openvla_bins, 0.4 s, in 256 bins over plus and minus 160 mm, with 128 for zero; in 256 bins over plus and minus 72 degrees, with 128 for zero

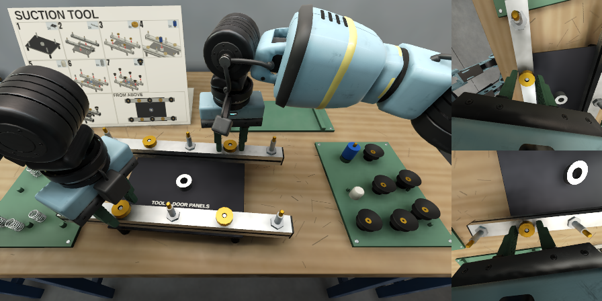R 10 -13 458, 0 64 76, -100 4 -3, 38. L -181 99 363, 0 64 77, 41 -70 59, 37. Base. Head 0 50. Camera 1282, 0 -65 -76

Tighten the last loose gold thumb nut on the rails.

128 128 128 128 128 128 0 128 128 128 128 129 129 0 128 128 128 128 128
